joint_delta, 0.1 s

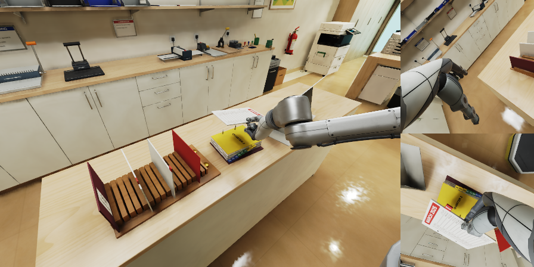R joints 81 92 -100 131 39 -39 -99, 644 -351 202, 97 14 -20, -21 7 -97, 0, tips 18 44 133, 18 57 136, 7 49 68, -12 47 60. L joints 0 84 45 129 91 -99 35, 429 499 378, 0 0 -100, -100 -1 0, 104, tips 9 10 133, 25 -112 135, 6 -113 135, -11 -113 131. Torso joints 735. Base. Head -14 38. Camera 137 -20 587, 76 -19 -62, -24 -97 0

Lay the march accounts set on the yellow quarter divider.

R327498532436201599590500t506539477i509458472m500500500r500500500 L500500499500499500500500 B500500500
